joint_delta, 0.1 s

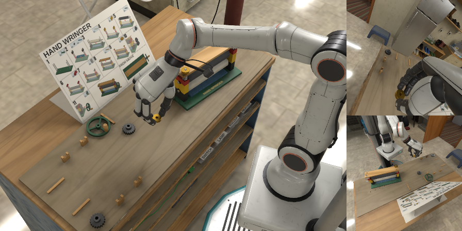R joints 15 -4 116 23 70 -107, 521 17 180, 2 2 -100, 60 80 3, 18, tips 21 43 176, 34 85 178, 9 80 178, -15 61 79, -31 60 72. Torso joints 410. Camera 212 754 1172, 20 -59 -78, -94 -33 1

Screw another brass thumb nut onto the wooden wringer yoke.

R565487488454570460485t502522493i497487496m500489495r500500500l501500500
